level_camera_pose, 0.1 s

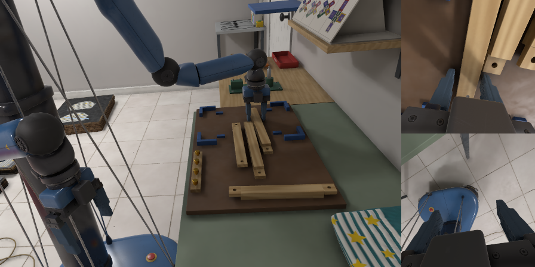R -270 448 445, 14 99 -5, -36 0 -93, 94. L 169 518 1039, -1 100 0, -100 -1 -1, 46. Base. Camera 555, -4 48 87, 100 9 0
R433612361514599495464500407094 L542630510499600500400499499046 B500500500

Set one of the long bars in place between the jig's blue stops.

R432612361 L542630510500600500400500499046
